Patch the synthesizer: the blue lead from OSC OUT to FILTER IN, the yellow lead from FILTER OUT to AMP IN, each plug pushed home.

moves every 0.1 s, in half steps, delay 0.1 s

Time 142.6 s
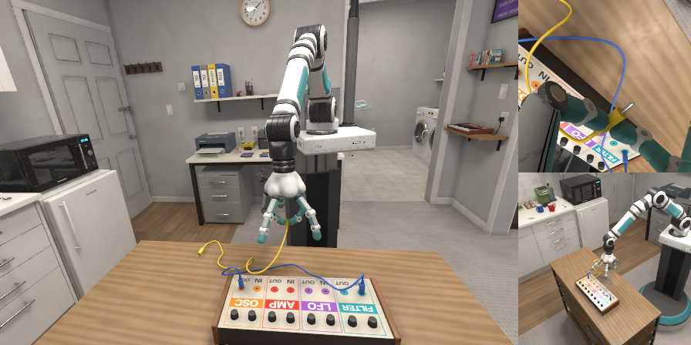C520 R511592392499599488596497472066t500492631i612464629m507511633r440583637l389464630e544473478

R513542450488510500500r497503498
R510554466488512500500r497504498
R506556481490510501500
R503552490492506501500
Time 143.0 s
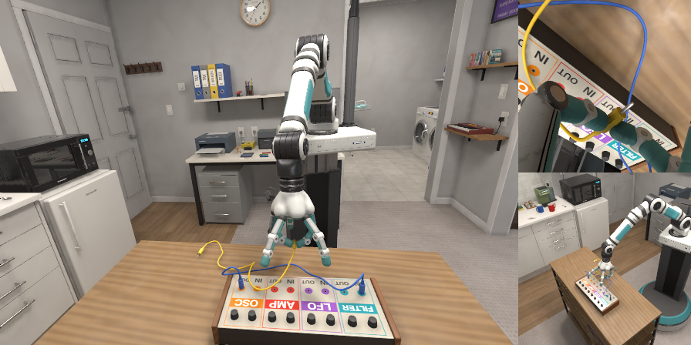C520 R514604379498598479593494464070t500492631i612464629m507511633r437587635l389464630e543482469

R503544492
R501532494498502500500
R502516498
R502504502498500500500
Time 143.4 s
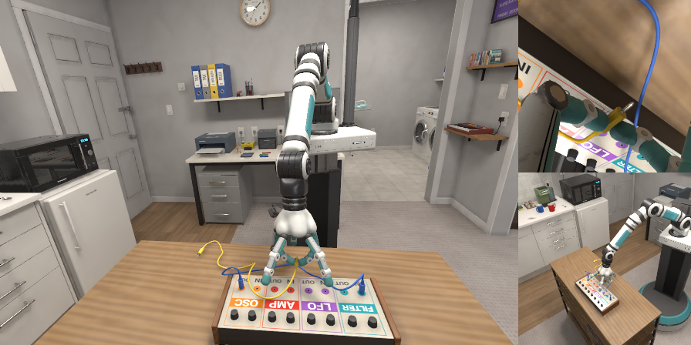C520 R515612377497597477592494462071t500492630i612464629m507511633r435589634l389464630e543487467

R501498504
hold
hold
hold
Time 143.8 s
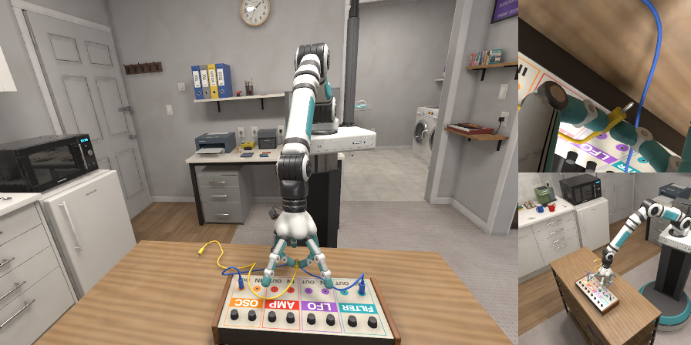C520 R515613377497597476592493462071t500492630i612464629m507511633r435589634l389464630e543487467

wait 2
R500510502502502498500r498504498
R498524500501502496500
R498528500499502496500r497504497
R498526502500502498500r497503497
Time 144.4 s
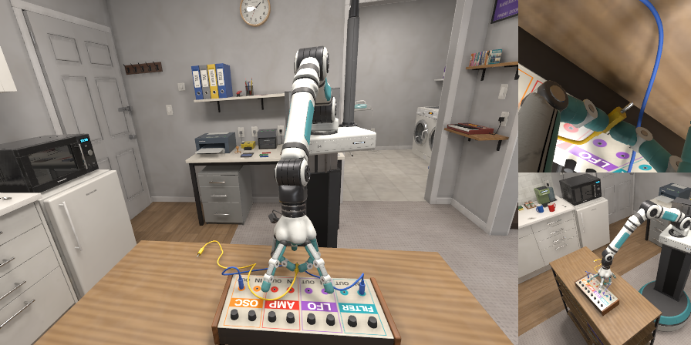C520 R515617377499597477592492461074t500492630i612464629m507511633r433592632l389464630e542489465

R500524502
R500524502
R500524500
R500520498
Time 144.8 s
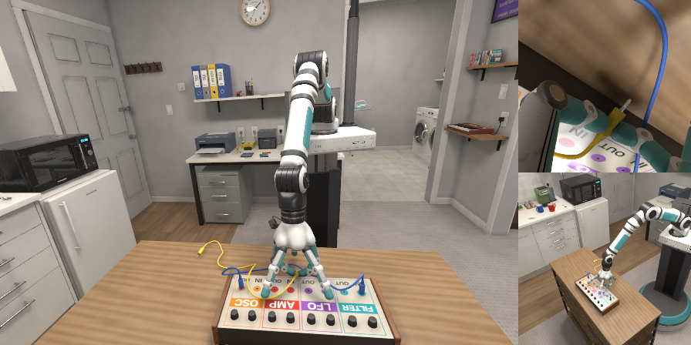C520 R514621377499597476591491460076t500493629i612464629m506513632r431594630l389464630e541492464

R500516498
hold
R500498500
hold
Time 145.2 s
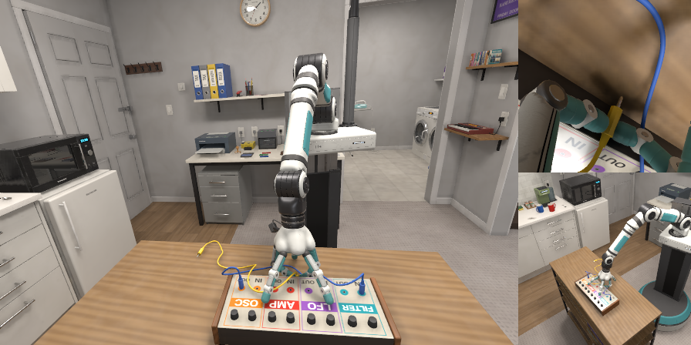C520 R514623377499597477591491460076t500492629i612464629m506513633r431594630l389464630e541494463

R500494502
R501488506
R501470506
R503452504
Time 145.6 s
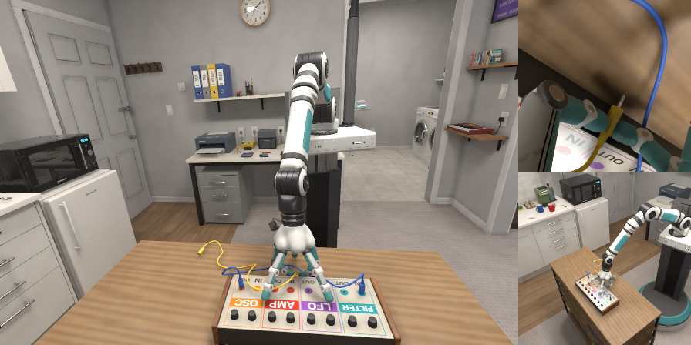C520 R515620378499597477591491460076t500492630i612464629m507512633r431594630l389464630e541492464

R506438501498496500500
R511434494494490499500
R526444482490482499500
R540456468486476500500
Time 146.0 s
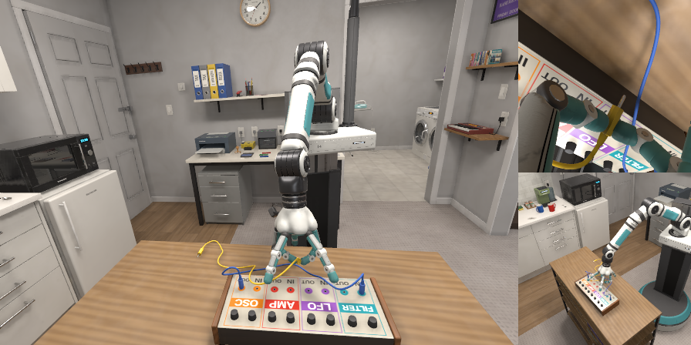C520 R518607375501596472594489468076t500492630i612464629m507512633r431594630l389464630e544484468

R549466461484472498500
R553470459484468498500
R553476461482468500500
R553482459482470498500
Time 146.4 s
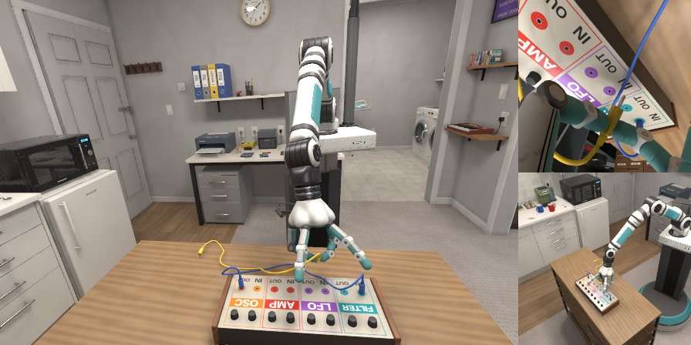C520 R529601366509592461599487492076t500492630i612464629m507512633r431594630l389464630e547482468

R549498461484472498500
R544514464486476500500
R536520471490482499500
R528518480494488499500
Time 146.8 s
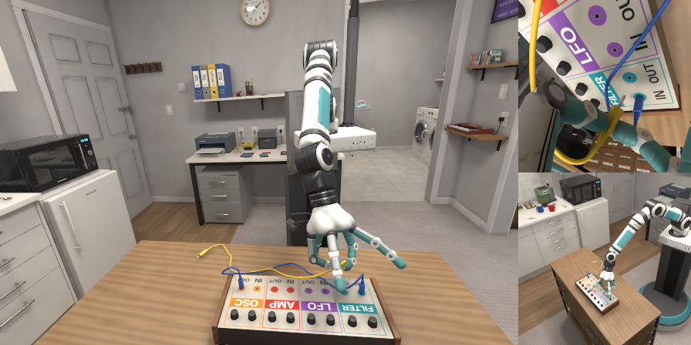C520 R539603358517588455599486510076t500492630i612464629m507512633r431594630l389464630e549485466

R515508490496494499500
hold
hold
hold
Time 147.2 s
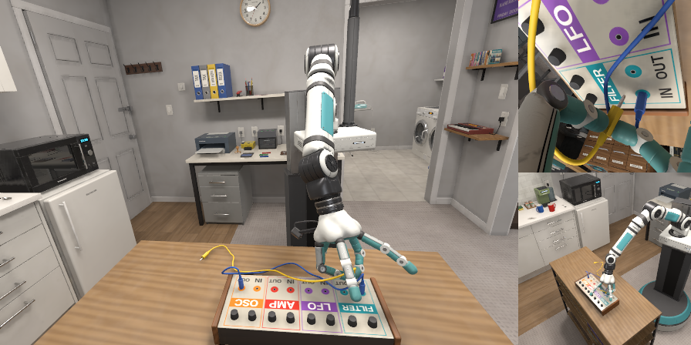C520 R542604356519587454598486514076t500492630i612464629m507512633r431594630l389464630e549488464

hold
hold
hold
R497510504500498488500
R493522505499494476500
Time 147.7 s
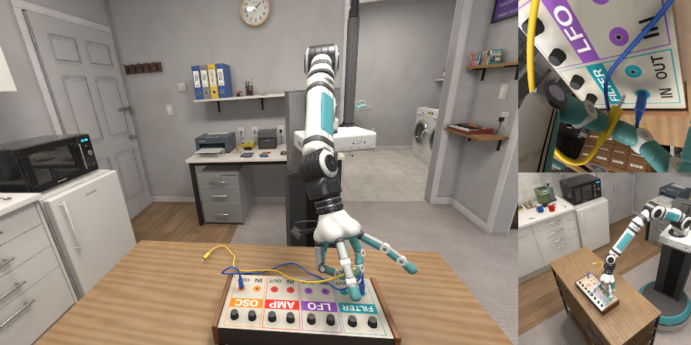C520 R542604356519587454598486514076t500492630i612464629m507512633r431594630l389464630e549488464

R490526503499492476500
R494520503499494480500
R497516504500498488500
R501512504
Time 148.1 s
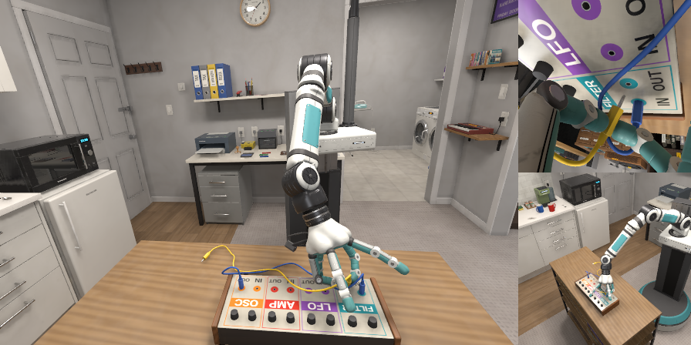C520 R541610356535582455594470519076t500492630i612464629m507512633r431594630l389464630e543496462

R500506502
hold
hold
hold
hold
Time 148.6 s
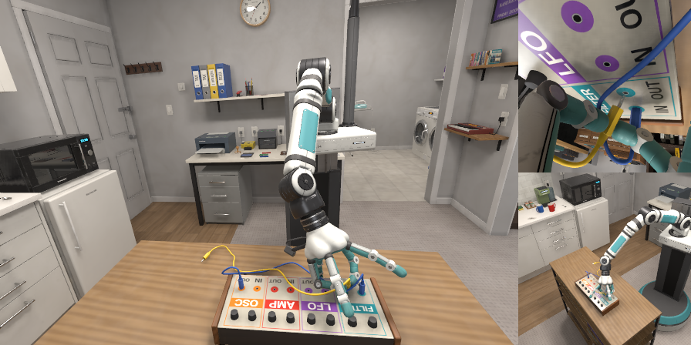C520 R541612356537582456593468519076t500492630i612464629m507512633r431594630l389464630e543498461

R500500502
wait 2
R501500504
R501502504
R499502504
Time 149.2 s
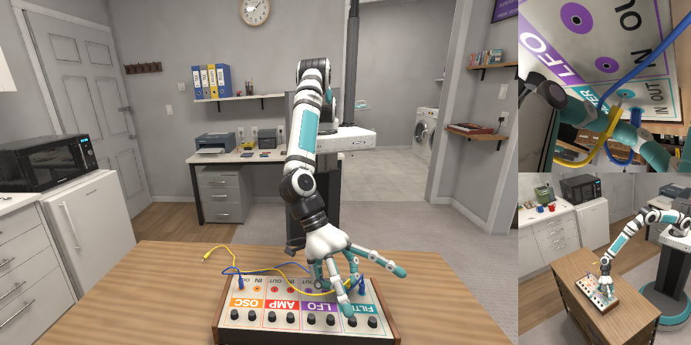C520 R541612357537582456593468519076t500492630i612464629m507512633r431594630l389464630e543498461

R499502504
R501502504
hold
hold
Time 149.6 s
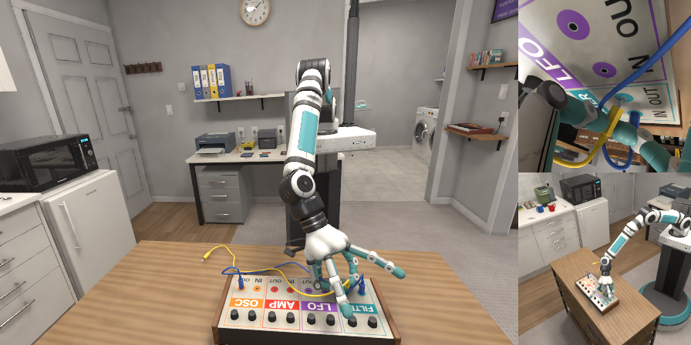C520 R540613357537582455593468519076t500492630i612464629m507512633r431594630l389464630e542498461

R501500506497500504500
R501498510493500511500
R502496512494498513500
R502498512496498513500
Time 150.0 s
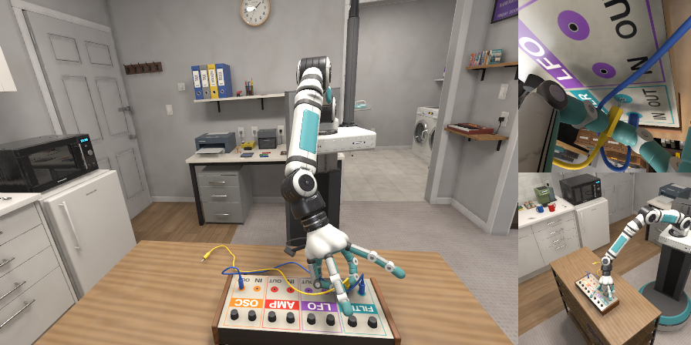C520 R540613358533582453594474520076t500492630i612464629m507513633r431594630l389464630e544495462

R502500512496500513500
R502500512495500511500
R501500510497500506500
hold
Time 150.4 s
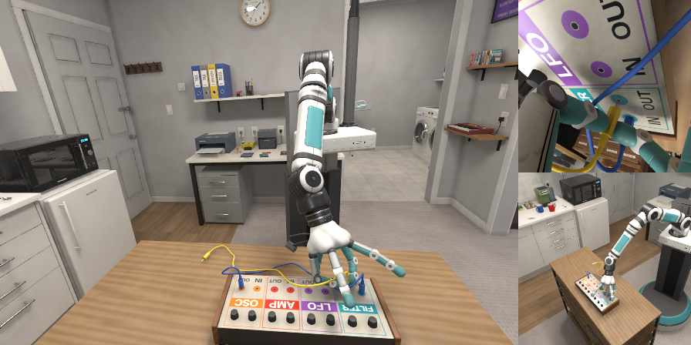C520 R540613359526583450596482521076t500492630i612464629m506513634r431594630l389464630e545492463

hold
R499500506
R497500508
R497504506
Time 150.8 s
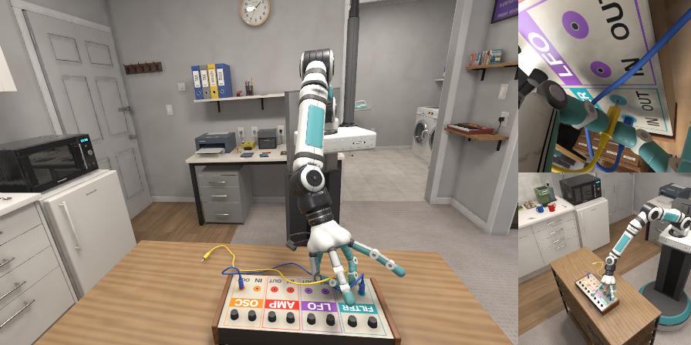C520 R540613359525583450596483521076t500492630i612464629m505513634r431594630l389464630e546492463

R499506504
R499508506
R501510506
R501506504
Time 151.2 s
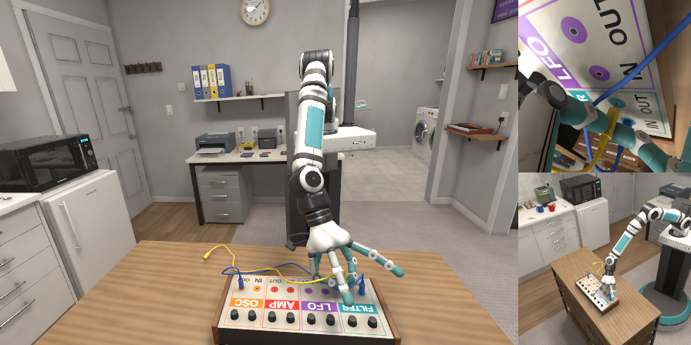C520 R540614360526583450596483521076t500493629i612464629m504514633r431594630l389464630e545492463

hold
hold
R501500504t500481507i501500500m504495499r518476517l498499499
R501498504502500502500t500471510r520473517
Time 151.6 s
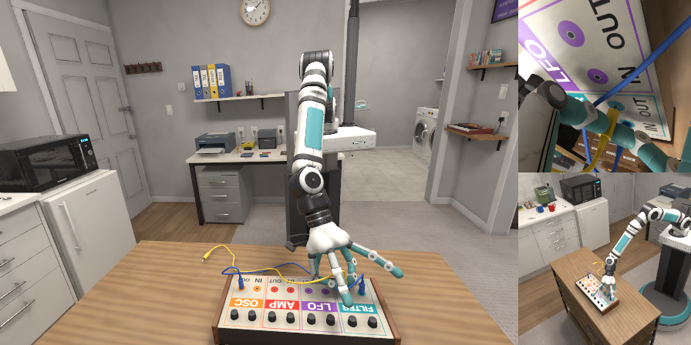C520 R540614360525583450596483521076t500492629i612464629m504514633r432594630l389464630e545492463

R503496504509504505500t500473509r519474513
R502494500517508508500r512484504
R502496500522510511500m500499500r508489501
R502498502524510511500r507490501
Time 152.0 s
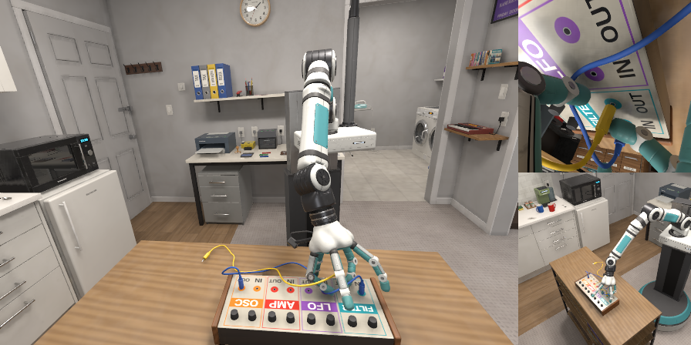C520 R540614360520588457598486516068t500465638i613463629m508510633r454564646l387463628e547492462

R502496502524510511500t500498501r507490500
R502496502522508511500t500497502r507490500
R502496502522508511500r507491500
R500496502522510511500r507491500
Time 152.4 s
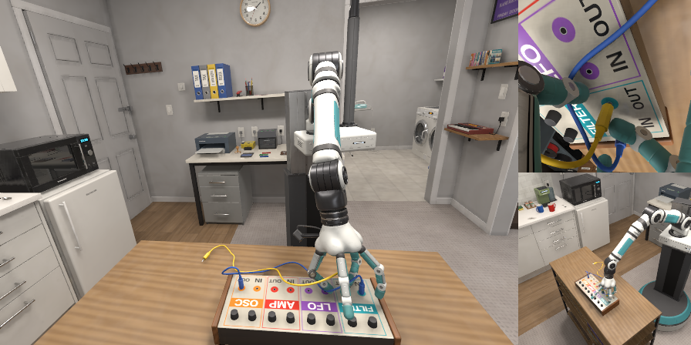C520 R541614361508596474600493506058t500463639i613463629m507510633r463551646l387463629e552495459

R500498502513506508500r507491500
Rr507490500
Rr507490500
Rr507490497
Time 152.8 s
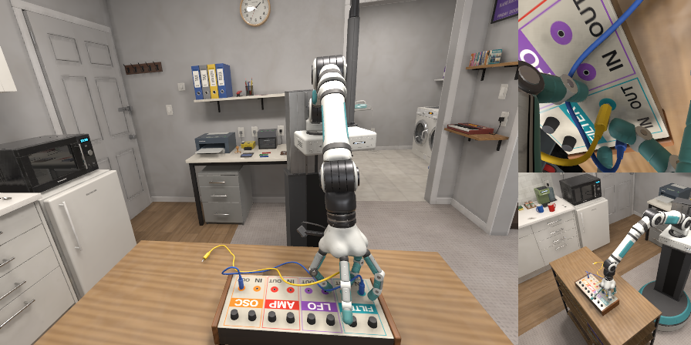C520 R541614361504598479600497503050t500463639i613463629m507510633r470541647l387463629e554497458

Rr507491492
Rr507491489
Rr506492489
Rr506492493
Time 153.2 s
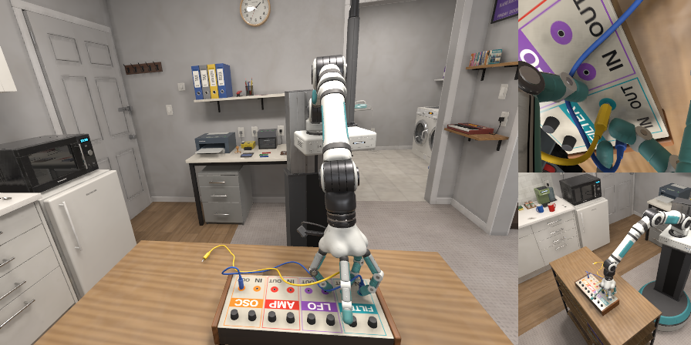C520 R541614361504598479600497503040t500463639i613463629m507510633r479529637l387463629e554497458

Rr506491497
Rr506491499
Rr503495500
Rt500500499
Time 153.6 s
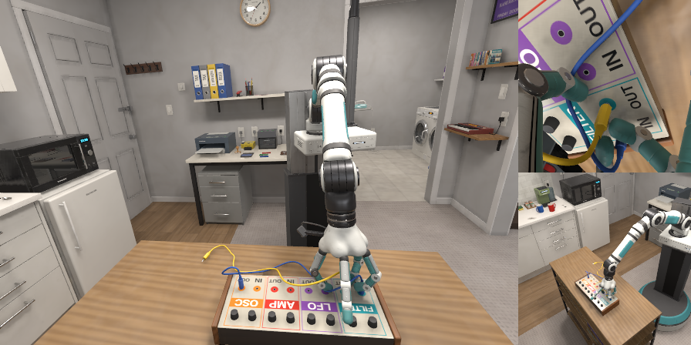C520 R541614361504598479600497503032t500463639i613463629m507510633r486519633l387463629e554497458

Rt500514490i497501502m495493494r504495495l503501503
Rt500506494i500500499m505507500r501499500l501500501
Rt500506496i501500499r501499501
Rt500504500l499500499
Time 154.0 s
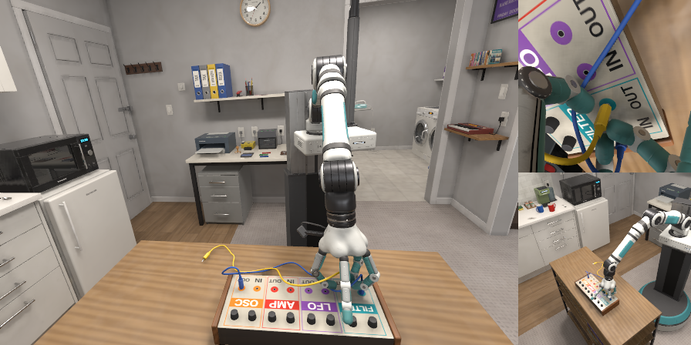C520 R541614361504598479600497503024t500471633i611464630m508510631r488516631l388463630e554497458

Rt500507500
Rt500506500
Rt500505497i499500502m496495497r503496497l501500501
Rt500511492i496501504m492489492r507490492l505502504
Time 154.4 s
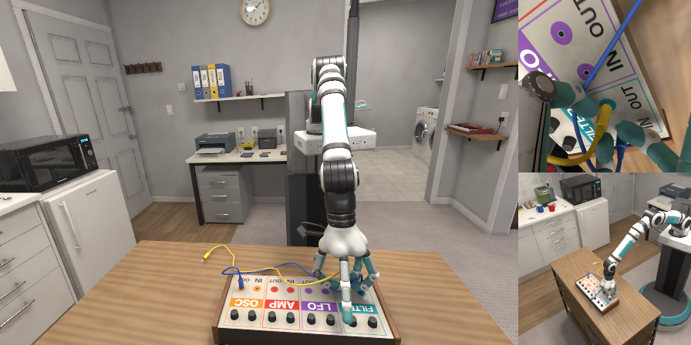C520 R541614361504598479600497503025t500478633i613464629m512516633r488516633l387463629e554497458

Rt500501500i499500500m501501500r500501500l500500499
Rt500498503l499500499
Ri504499496
Ri502499498m502503502
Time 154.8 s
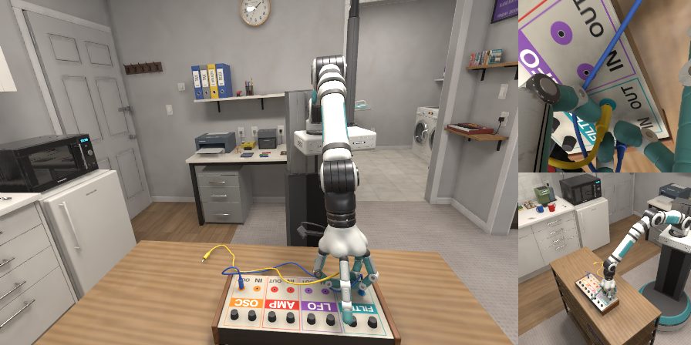C520 R541614361504598479600497503021t500481632i609465633m511515631r490515631l388464630e554497458

Rr499501501
Ri502499498
Ri504499496
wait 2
R498498502500502500500t500503500m498497500r502497500
Rt500505500m497496500r503496500
R498498500t500505500m497496500r503496500
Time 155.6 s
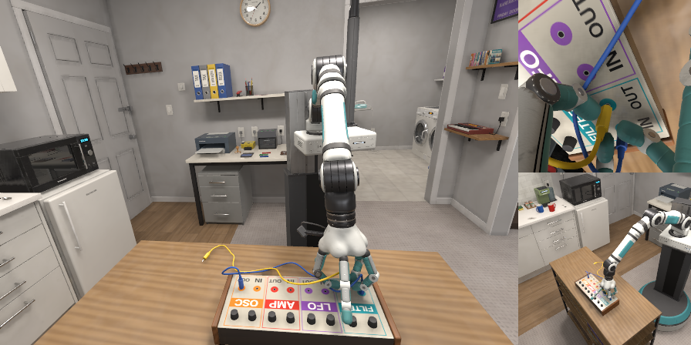C520 R540614361504598479600497502019t500482633i609465632m511514633r490515633l388464629e554497458

Rt500505500m497496500r503496500
R498498502t500505500m497496500r503496500
Rt500505500m497496500r503495500
Rt500501500m497496500r503495500
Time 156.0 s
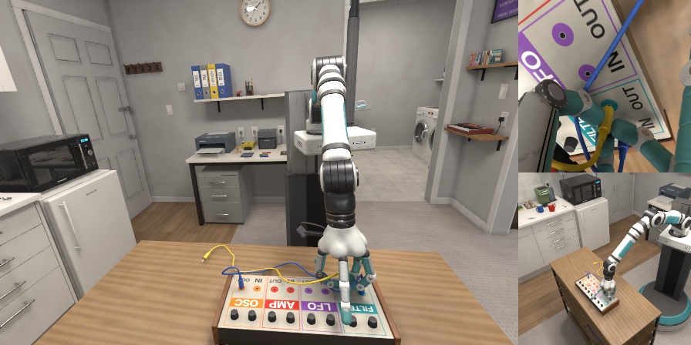C520 R540614361504598479600497502010t500487633i609465632m508511633r493511633l388464629e553497458

Rt500504497i503499497m497497497r502497497
Rt500512489i501500499m493491490r507491490l504501504
R500500502t500519482i498501502m489486484r511486484l506502505
Rt500520480i495501504m488484482r511485482l506502505
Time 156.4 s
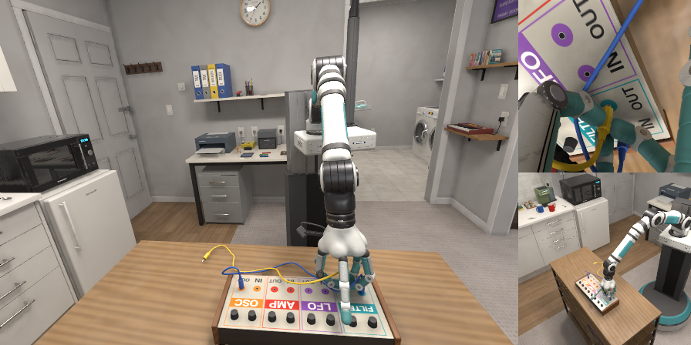C520 R540614361504598479600497502007t500488632i609465633m507510633r493509632l389464631e553497458

Rt500520481i494502504r511485483l506502505
R500496502500500498500i495502504r511485484l506502505
Ri494502504l506502505
Ri493502504m489483482l506502504
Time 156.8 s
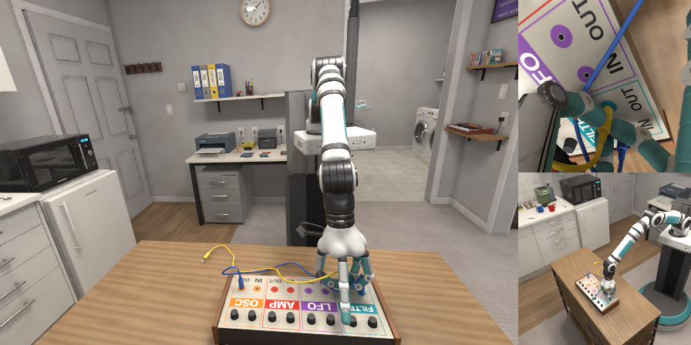C520 R540614361504598480600496502006t500489632i602467639m507510633r494508632l397467638e553497458

R500498500i495501503r511486484l504501503
R500502500i495501503
R500506502i495502503l503501502
R502510502l500500499
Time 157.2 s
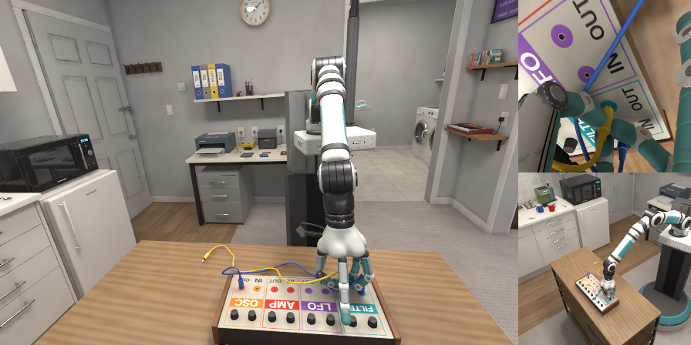C520 R540614361504598479600496502006t500489632i595469643m507510633r494508632l401468641e553498458

R502514502
R500516502i498500501l501500500
R500518502r511485483l506502503
R500518502
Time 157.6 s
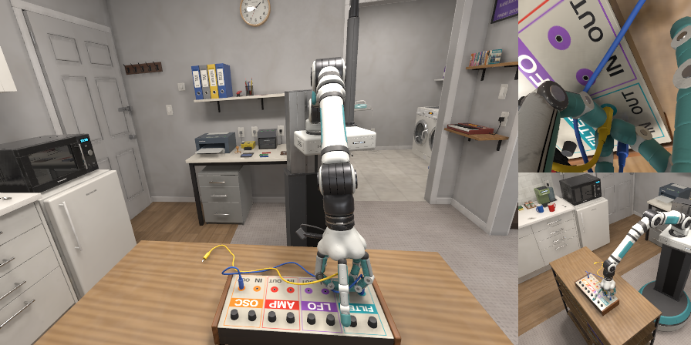C520 R540615361504598479600496502006t500489632i592470644m507510632r494508632l402468641e553499458

R502520502m488483483l506502503
Rl505502502
hold
hold
R500512502
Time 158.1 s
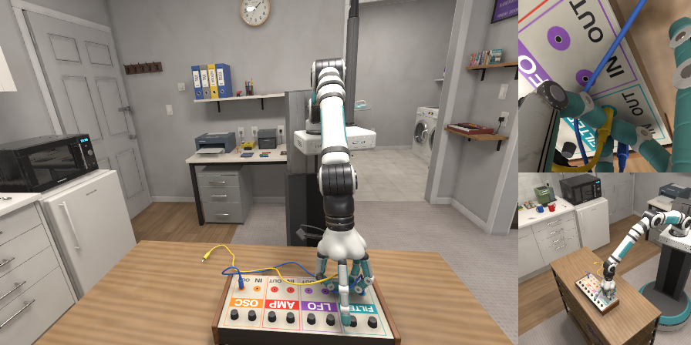C520 R540616361504598479600496502006t500489631i591470645m507510632r494508632l411471645e553499458

R500506502
R500500502
R500494502
hold
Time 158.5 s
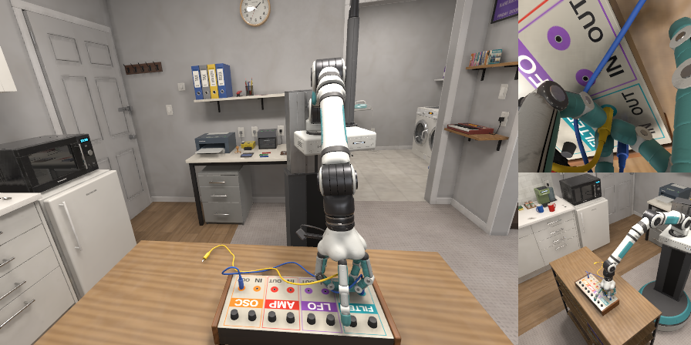C520 R540615361504598480600496502006t500489632i591470645m507510632r494508632l411471645e553499458

R500494502
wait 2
Rt500517484i502500499m490486485r510487486l497499499
Rt500504493i510497494m497496493r502498494l490497495
Rt500489499i513496492m506508498r493510499l483494490
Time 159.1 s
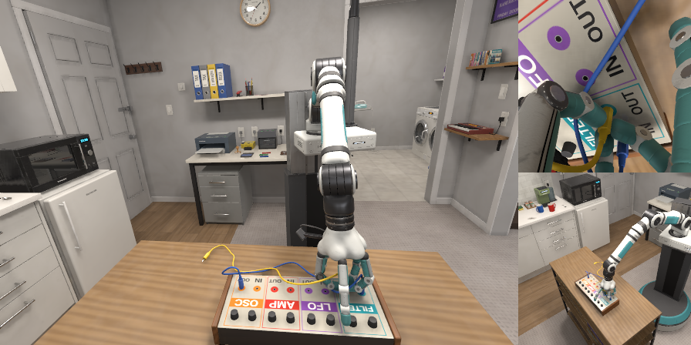C520 R540615361504598480600496502006t500489632i591470645m507510633r494508632l411471645e553498458

Rt500483501i517495488m510513500r490514501l484495489
R500494502t500482503i514496489m511515502r489515502l488496491
Rt500491502i508497493m506509502r494509502l491497493
Ri504498496m502503501r498503501l495498496
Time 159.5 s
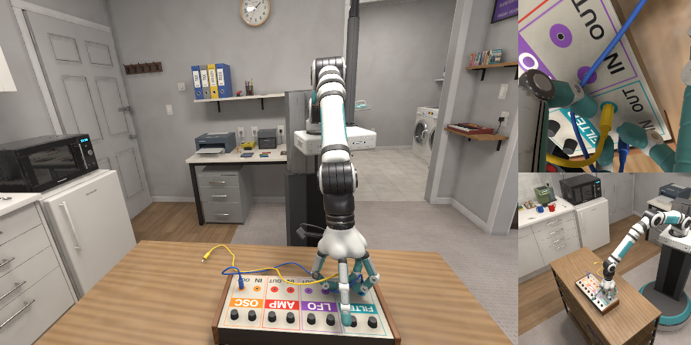C520 R540615360505598479600496502039t500472633i610464632m516522632r484522632l392465633e553498458

Ri502499498l497499497
hold
hold
R500490502
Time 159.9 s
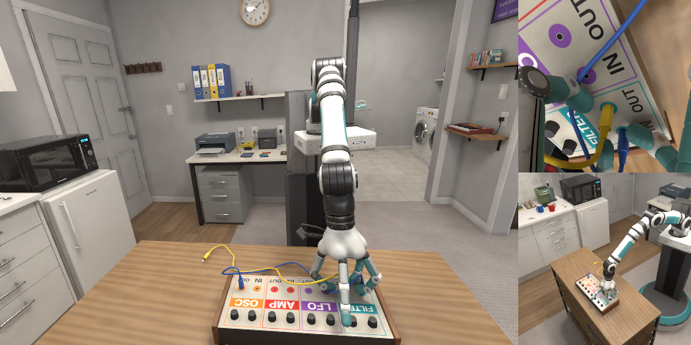C520 R540615360505598479600496502041t500471633i613463629m517523632r483523633l388464630e553498458

R500476502
R498462502
R499452504t500501500
R500446502
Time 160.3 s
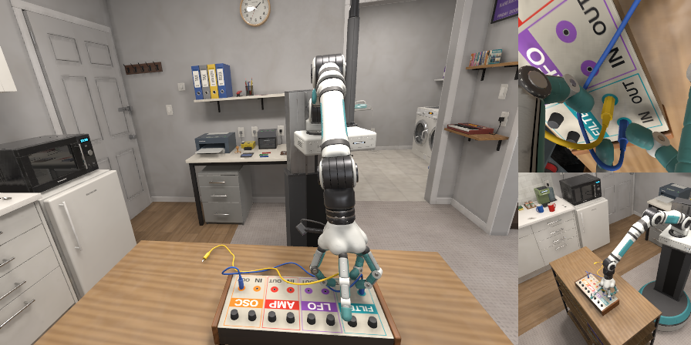C520 R540609361505598479600496502041t500471633i613463629m517523632r483523633l388463629e553494460

R500444500
R498456502r500499499
R499480504
hold
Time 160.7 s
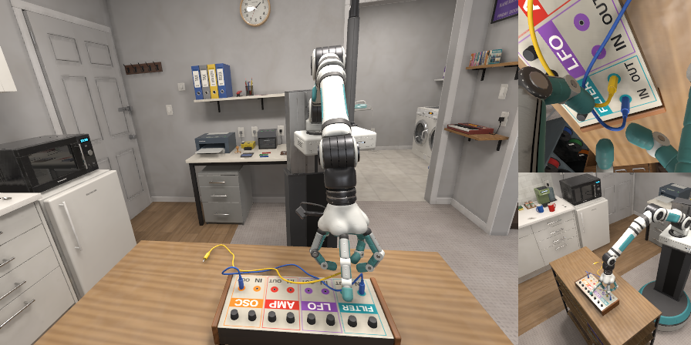C520 R540599361504598479600496502041t500472633i613463629m517523632r483523633l388463629e554489462

hold
hold
R480484515502518498500t500504500m498497500r502497500
R458474530503538496500t500505500m497496500r503496500
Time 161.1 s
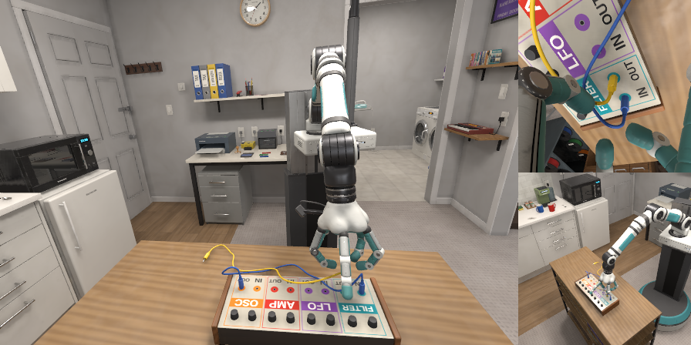C520 R540599361504598480600496500040t500472633i613463629m517523633r483523633l388463629e553488463

R437478541503550492500t500505500m497496500r503496500
R428490546505558489500t500504500m497496500r503496500
R426496546507564489500t500500499m500499500r500499500
R431500544507566491500t500505497i498501502m497496497r503496497l501500502
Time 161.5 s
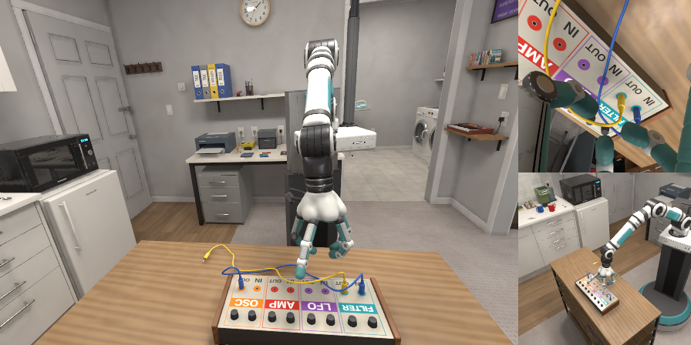C520 R527595368503598481594490466030t500478633i613463629m514519633r486519633l388463629e549484467

R435500541505564491500t500501500i500501500m499499500r501499500l499500500
R439496541505564491500t500502499i499500500m498498499r502498499l501500501
R441498540505564493500t500506496i497501502m496494496r504494496l505502504
R443500538505564493500t500500501i501499499m500500501r500500501l501500500
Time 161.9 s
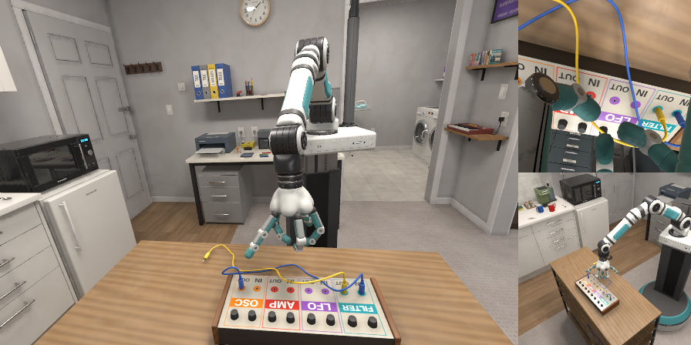C520 R513596377502599484564487425025t500480631i612464630m512517632r488517632l387463629e543482470

R444498536503564492500t500503499i499500502m498497499r502497499l499500499
R444498536503564494500t500496503i502499498m502502503r498503503
R444498536505566493500
R446498536505566493500t500497502i502500498
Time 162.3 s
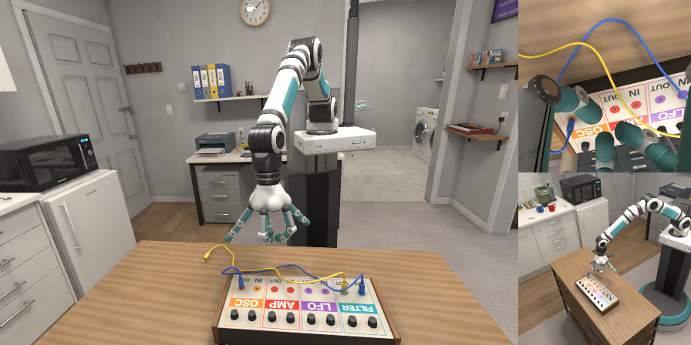C520 R499596385500599487520487403019t500483630i611464630m510514631r490514631l393465634e537481473

R446498536503564494500
R446498536503566494500
R448498535503566494500l496499497
R446498536503566496500
